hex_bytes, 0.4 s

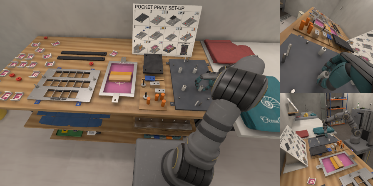R 328 507 399, -11 99 -12, -84 -2 54, 21, tips 12 20 104, 17 53 105, 4 55 105. Base. Head 3 54. Camera 543, 0 81 58, 100 0 0

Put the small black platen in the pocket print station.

8008008008008008009947FF80C80080080D801800800800800800800800800
